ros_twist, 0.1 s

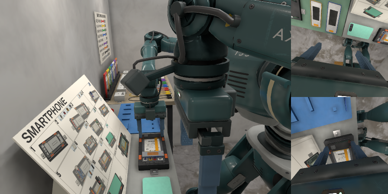R 358 -88 861, -1 0 -100, -100 0 1, 69. L 300 315 1051, 0 0 -100, 0 -100 0, 110. Base. Camera 368 562 1248, 1 -94 -35, -100 1 -5

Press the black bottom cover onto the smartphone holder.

right_twist: {linear: {x: -0.001, y: 0.000, z: -0.005}, angular: {x: 0.00, y: 0.00, z: 0.00}}
right_gripper: {position: 0.060}
left_twist: {linear: {x: 0.000, y: 0.000, z: 0.000}, angular: {x: 0.00, y: 0.00, z: 0.00}}
left_gripper: {position: 0.110}
cmd_vel: {linear: {x: 0.000, y: 0.000}, angular: {z: 0.00}}
